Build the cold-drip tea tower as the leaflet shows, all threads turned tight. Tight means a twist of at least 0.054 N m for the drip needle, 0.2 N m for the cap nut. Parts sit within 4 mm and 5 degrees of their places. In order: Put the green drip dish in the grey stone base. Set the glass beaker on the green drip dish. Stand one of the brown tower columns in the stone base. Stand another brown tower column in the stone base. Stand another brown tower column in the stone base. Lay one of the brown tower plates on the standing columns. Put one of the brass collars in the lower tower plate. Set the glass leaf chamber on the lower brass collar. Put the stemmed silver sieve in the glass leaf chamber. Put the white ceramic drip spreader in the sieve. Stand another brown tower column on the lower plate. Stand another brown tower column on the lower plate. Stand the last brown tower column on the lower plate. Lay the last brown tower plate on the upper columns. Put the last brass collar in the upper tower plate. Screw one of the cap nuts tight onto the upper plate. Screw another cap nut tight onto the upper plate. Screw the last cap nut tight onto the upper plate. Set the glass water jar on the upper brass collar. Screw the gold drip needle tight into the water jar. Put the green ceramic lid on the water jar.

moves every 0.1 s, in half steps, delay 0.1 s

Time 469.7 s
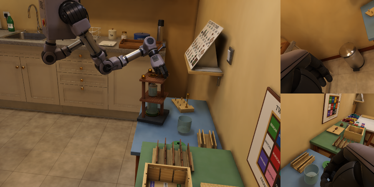C523 R545617599545589501505499400002t518545619i521556623m505569625r488541559l473539554e450606600 L427633718500600506410503456030t515476625i523430625m505431625r489460566l473463559e344616662

Rt498481505i501511502m500499500r500499506l500499505
Rt498480505i501510502m500499501r500499505l500499504
Rt498486503m500497500r500500503
Rt499495501
Rm500494499l500500501
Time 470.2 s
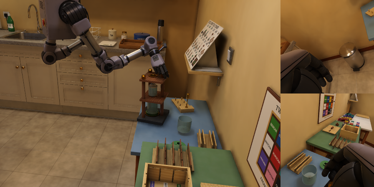C523 R545617599545589499501498400028t515526624i522567625m505572626r489540566l473538559e451606600 L427633718500600506411503455030t515476625i523430625m505431625r489460566l473463559e344616662

Rt500501500m500493499
hold
Rm500492499
Rm500492498
R489516503m500491498
R491516502
R494516500m500491498
R494514500m500490497
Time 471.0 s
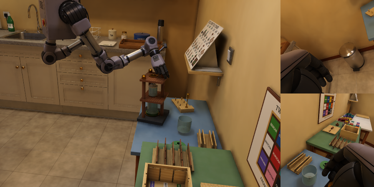C523 R545618599545589499501498400028t515526625i522568625m505570626r489540566l473538560e451606600 L427633718500600506411503455030t515476625i523430625m505431625r489460566l473463559e344616662

R495514503
R495512503
R495512503m500490496
R495510503503502503500m500489496
R496508501
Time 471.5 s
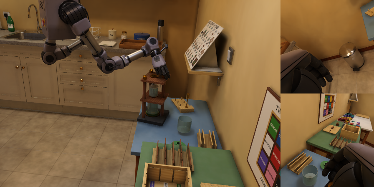C523 R547618598545589499501498400028t515526625i522568625m505570626r489540566l473538560e453605599 L427633718500600506410503455030t515476625i523430625m505431625r489460566l473463559e344616662

R498508501
Rm500489495
R497506503
R497506503m500488495
R499504504
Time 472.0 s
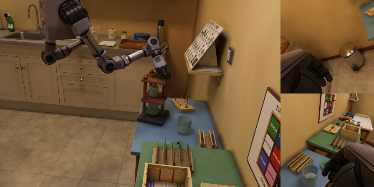C523 R548619598545590500501499400028t515526625i522568625m505569626r489540566l473538560e454605599 L426633718500600506410502455030t515476625i523430625m505431625r489460566l473463559e344616662

R497502503
R497502503m500488495
R500502502
hold
Rm500489495
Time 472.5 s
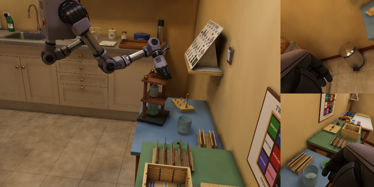C523 R549619597544590500501499400026t515526625i522568625m505567625r489540566l473538560e455605598 L426633718500600506411502455030t515476625i523430625m505431625r489460566l473463559e344616662

R499500504
hold
Rm500491496
Rm500492496
Rm500493497
Rt500499500i500501500m500494497
R498496501t500496500i500505500m500499498
R495492503m500500498
R489492501501500502500m500501498
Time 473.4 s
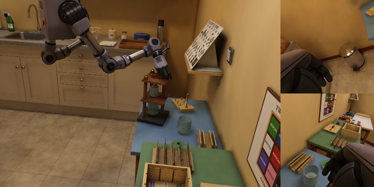C523 R549619598544590500501500400030t515523625i523570625m505566624r489540566l473538560e455604598 L426633718500600506411502455030t515476625i523430625m505431625r489460566l473463559e344616662

R483496502501496502500m500505501
R481498501501490502500m500506502
R481500501500484500500m500505502
R484500500500476500500
R488500499500470500500t500501500i500499500m500500501
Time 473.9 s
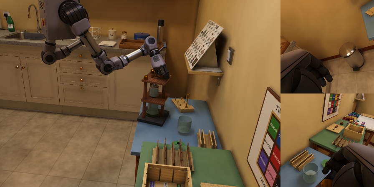C523 R545618598543590505510501400035t515522625i523573625m505571625r489540566l473538560e451606598 L426633718500600506411502455030t515476625i523430625m505431625r489460566l473463559e344616662

R492500498500466500500t501505499
R496500499500464498500t501509498i500497499m500497499r500500498l500500498
R499500498500462498500t500501500i500499500m500499500r500500501l500499500
R501500496500462500500t500497500i500499500r500500501
R501500496500466500500r500500501l500500501
